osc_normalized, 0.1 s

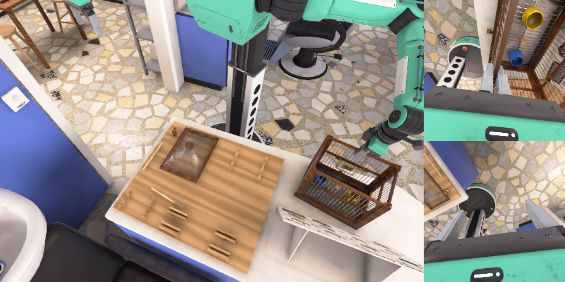R 475 -348 468, 0 0 -100, 0 -100 0, 110. L 151 676 201, 3 -20 -98, 99 10 0, 5. Base. Camera 840 585 930, -44 -39 -81, -65 76 -2

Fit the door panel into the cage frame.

[0.000, 0.000, 0.000, 0.000, 0.000, 0.000, -1.00, 0.000, 0.000, 0.000, -0.004, 0.001, 0.001, 0.45, 0.000, 0.000, 0.000]
